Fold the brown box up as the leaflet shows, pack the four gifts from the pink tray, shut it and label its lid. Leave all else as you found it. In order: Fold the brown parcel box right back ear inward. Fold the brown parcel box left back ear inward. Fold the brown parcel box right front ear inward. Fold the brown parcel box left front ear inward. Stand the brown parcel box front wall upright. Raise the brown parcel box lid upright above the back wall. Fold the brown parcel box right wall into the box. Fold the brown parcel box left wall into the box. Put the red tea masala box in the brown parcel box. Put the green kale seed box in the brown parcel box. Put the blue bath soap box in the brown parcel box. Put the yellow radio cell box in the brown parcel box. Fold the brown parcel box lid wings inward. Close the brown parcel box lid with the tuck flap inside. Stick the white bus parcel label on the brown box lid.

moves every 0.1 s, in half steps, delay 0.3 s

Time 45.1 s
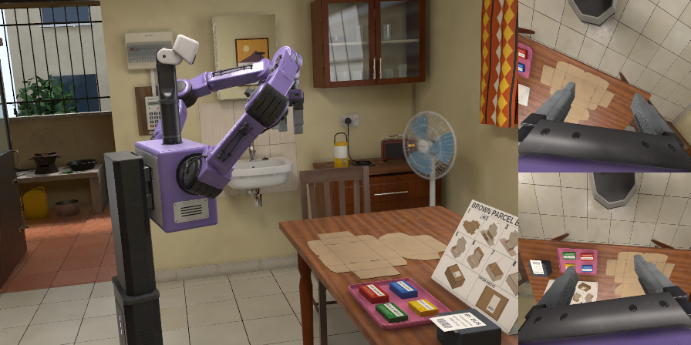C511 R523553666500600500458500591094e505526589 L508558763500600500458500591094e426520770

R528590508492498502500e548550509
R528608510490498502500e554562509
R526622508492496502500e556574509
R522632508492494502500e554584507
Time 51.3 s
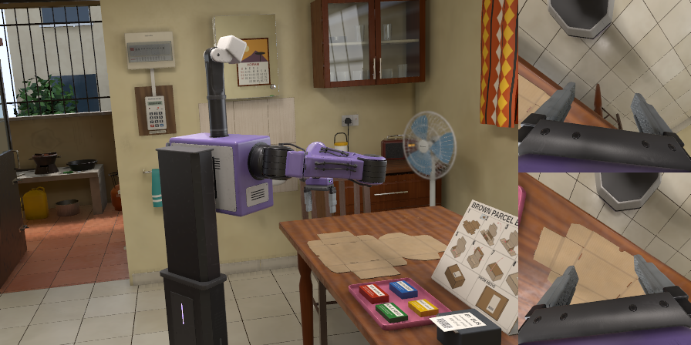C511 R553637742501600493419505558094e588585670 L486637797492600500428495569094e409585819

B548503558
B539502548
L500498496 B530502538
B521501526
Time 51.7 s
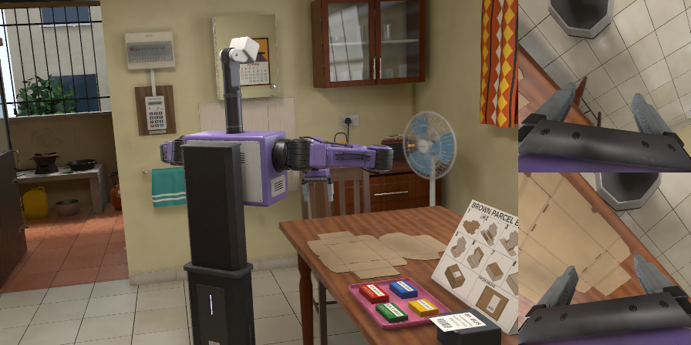C511 R554637782503600493408505540094e604585719 L478637821493600498415495552094e398585826

R500498494 B511501512
R502498494 L502498496 B503501500
B500501491
B499501481
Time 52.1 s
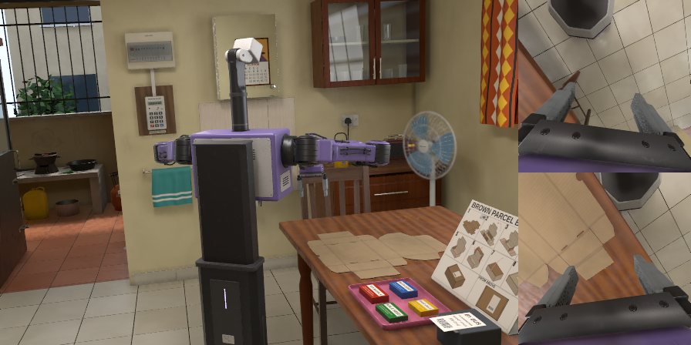C511 R551637803504600493405505529094e608585746 L471637833493600497410495542094e391585829

B500501470
R502502502 B500501459
L504500500 B501501450
B500501441
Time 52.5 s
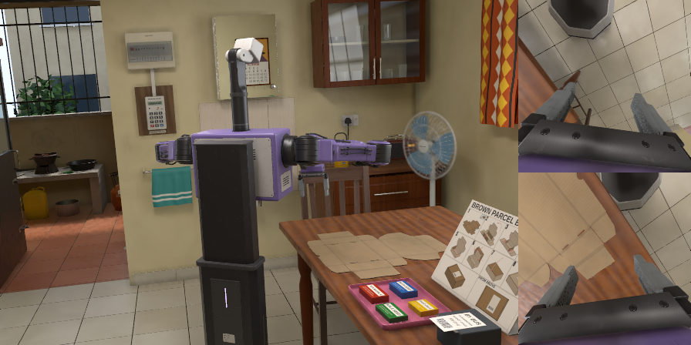C511 R553637801503600494405505531094e609585743 L474637833493600498410495544094e394585832

R502500496 B500501434
B500501427
R500500498500502500500 B500501422
B500501417
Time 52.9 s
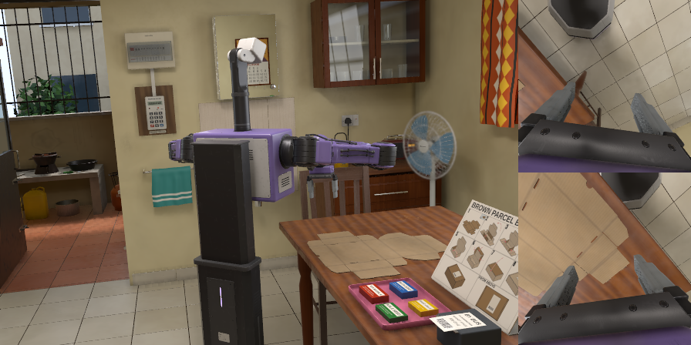C511 R562637791503600493410505543094e610585726 L488637833493600498417495555094e408585842

L502500500500502500500 B500501414
R500498498 B501501411
B501501410
B501501411
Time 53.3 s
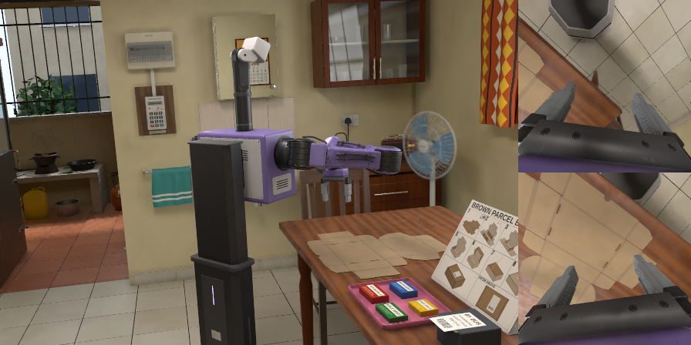C511 R573637771501600493422505562094e606585698 L510637828492600500430495572094e434585853

B500501413
B501501416
B501501421
B501501426
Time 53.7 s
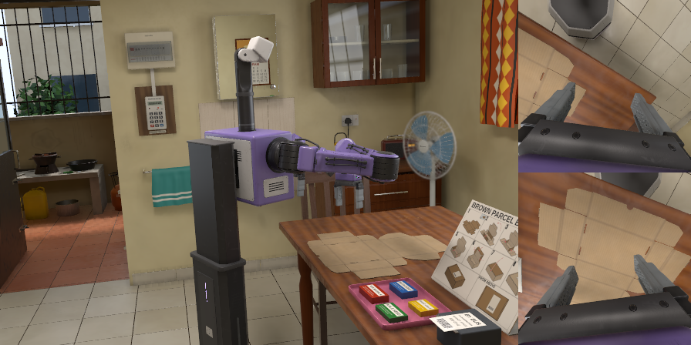C511 R581637746499600493439505579094e595585667 L534637817493600502451495587094e466585860

B501501432
B501501440
B501501449
R500500502 L498500502 B500501457
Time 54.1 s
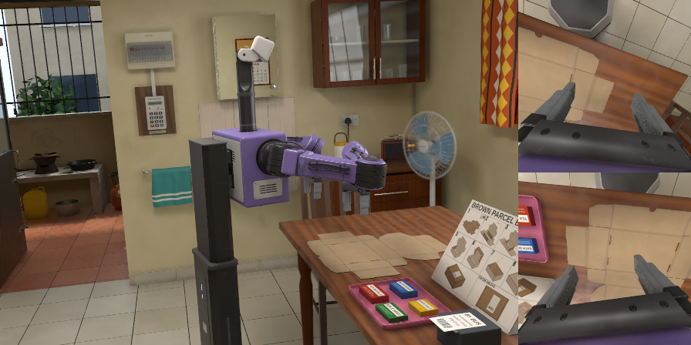C511 R582637722497600493458505591094e579585642 L552637802493600504471495596094e495585859

B501501468
B501501478
R500500502500498500500 L498500502500498500500 B501501488
R502500504
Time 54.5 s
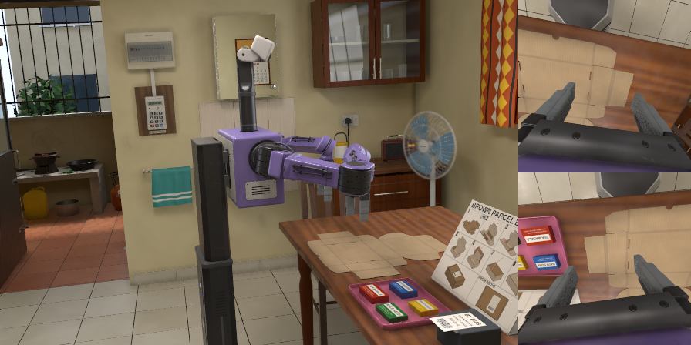C511 R580637706496600494472505596094e565585628 L562637790494600505486495599094e514585854

hold
hold
hold
hold
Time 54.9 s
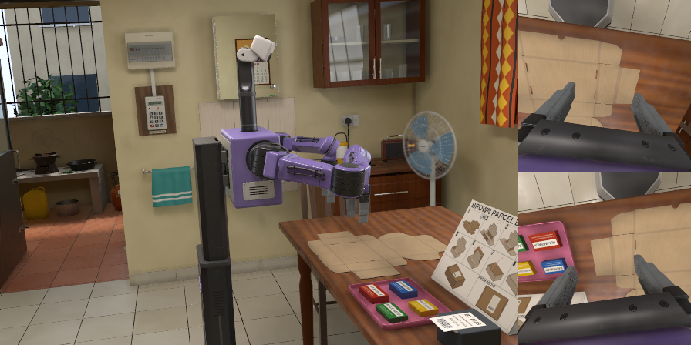C511 R580637702496600494475505597094e561585624 L565637786494600505489495599094e520584853

R530526503500500500460 L530526495498500500460 B500500500
R558554509500500500460 L562554491498500500460
R582578513500500500460e517544534 L588576488496500500460e541550461
R588582514500500500460e517548540 L596582486496500500460
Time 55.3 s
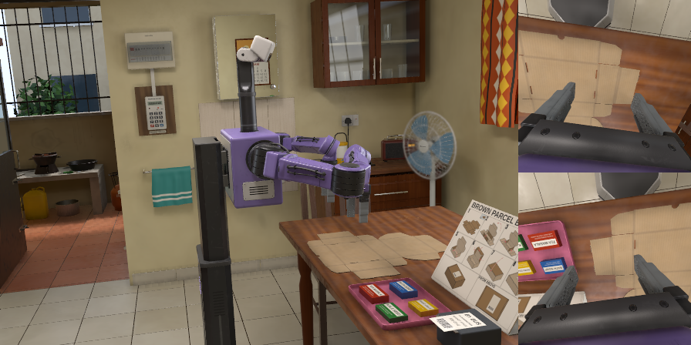C511 R580637702496600494475505597094e561585625 L564637787494600505489495599094e520584853

R588582512500500500460e515550542 L594580486496500498460
R586580513500500498476 L590578486498500498479
R584580513 L590578486496500496500
R586582513 L592580486
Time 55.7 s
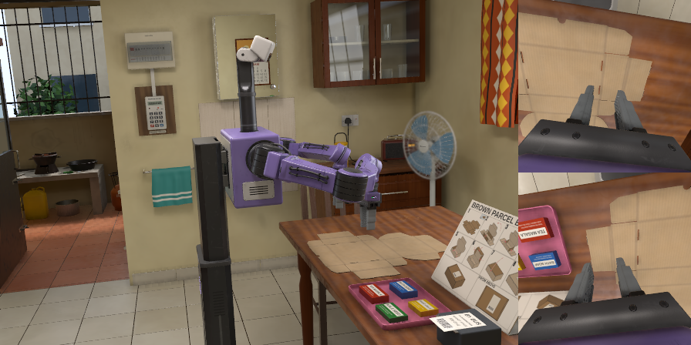C511 R591648704496600493475505597024e563591629 L577648785493600503489496599021e526591847

R586582513e513542560 L592582486e539544433
R584584513e511542564 L590582488496500498500e537544427
R570590511e507544564 L576590489e529546427
R554594509e503540558 L558594493e523540434
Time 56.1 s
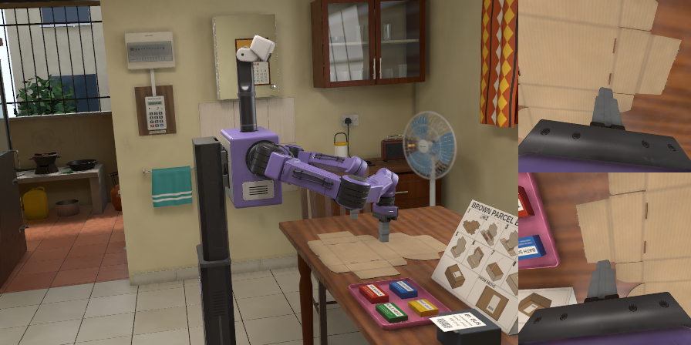C511 R606662706496600493475506597000e566597638 L592661783494600501489498599000e534598838

R530580505e499534542 L532584495e511534450
R514560502 L514564498
R504540500 L504544500
R498532500 L500534500
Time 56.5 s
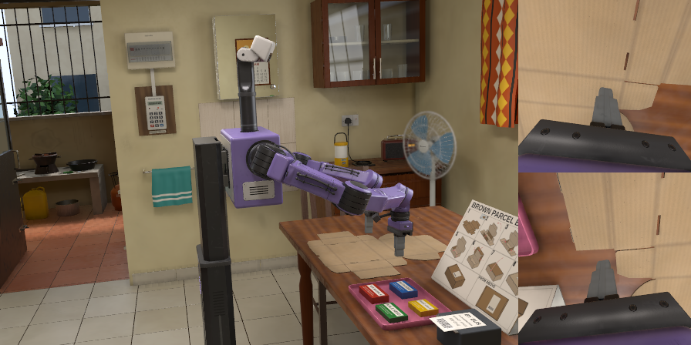C511 R619677708495600493475506597000e568605649 L606677781493600499489500599000e540606825

R500520500 L500520500
L500516500
hold
hold
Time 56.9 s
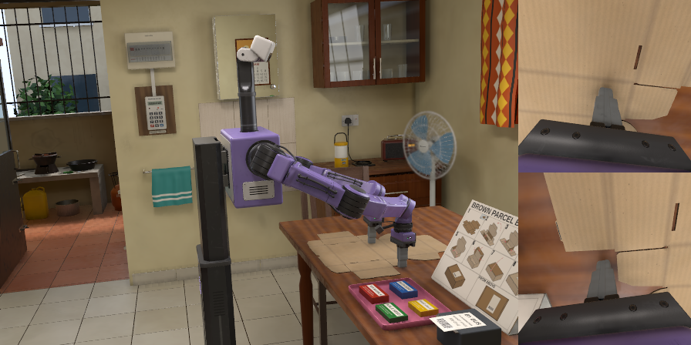C511 R621686709496600493475506597000e568608653 L608686780494600499489500599000e540609820

R498508516 L500518502
R496506528 L500520502500500502500
R495504532
R496502526
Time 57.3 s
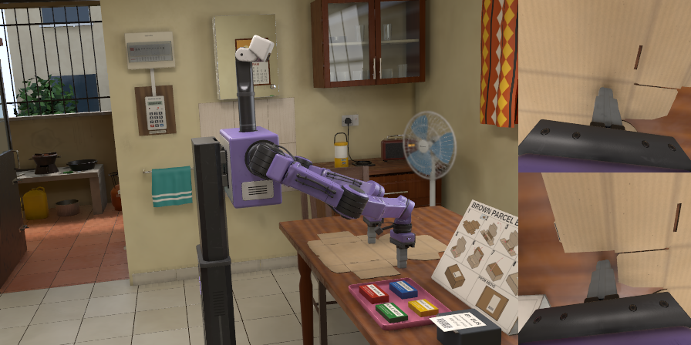C511 R621686709497600494475506597000e568608653 L608686780496600499489500599000e540609820

R500494514 L500520500
R500484512504500502500e502500498
R500470514510500504500e500496486
R500460518518500506500e498494476
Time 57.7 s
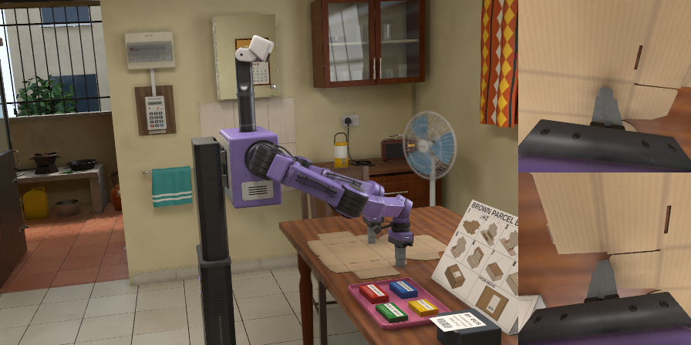C511 R620686711497600493476507597000e568608656 L608686780496600500489500599000e540609820

R498456526528500510500e495492470
R497454534536500511500e493496468
R495456544542498511500e491500470
R493460552546498511500e490506476
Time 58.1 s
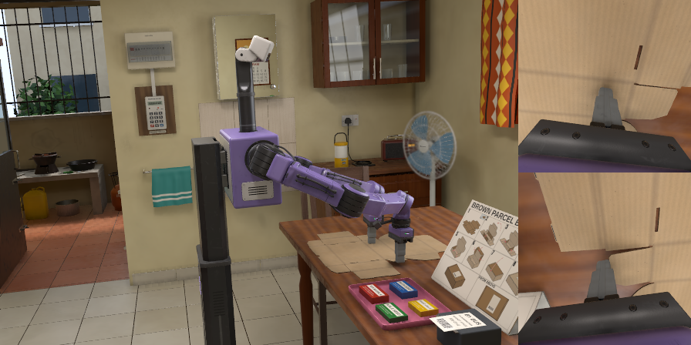C511 R620681712496600498476501597000e568607654 L608686780496600500489500599000e540609820

R493470562546498513500e486514486
R493480564544500513500
R493492562536500511500
R493502560526500508500
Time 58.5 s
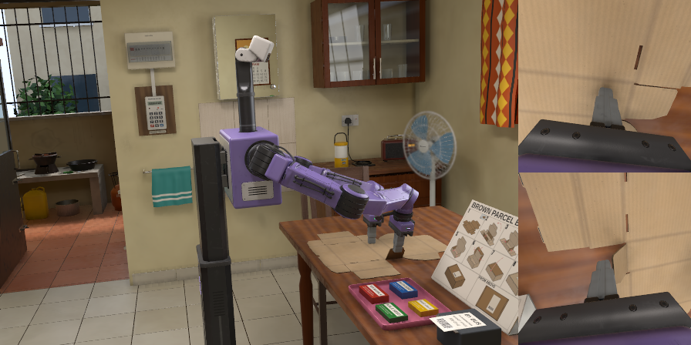C511 R618673719490597522476476594000e567607648 L608686780496600500489500599000e540609821

R493516560512500502500
R493526560498500500500e505512544
R495536554482500496500e509508558
R497540548470500493500
